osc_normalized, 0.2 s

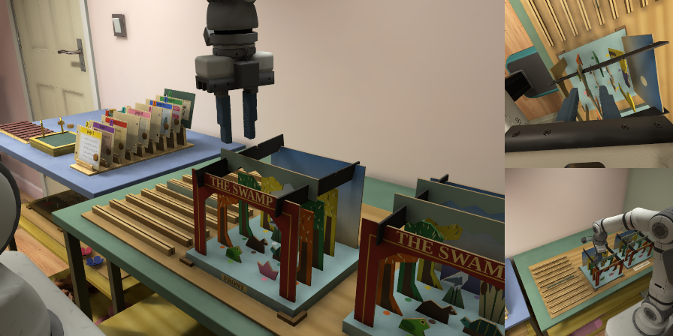R 474 62 230, 3 0 -100, 97 -24 3, 31. Base. Camera 21 -421 411, 67 66 -34, 70 -71 -1

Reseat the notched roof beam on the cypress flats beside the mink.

[-0.022, 0.027, 0.005, -0.010, -0.034, -0.538, 0.51, 0.000, 0.000, 0.000]
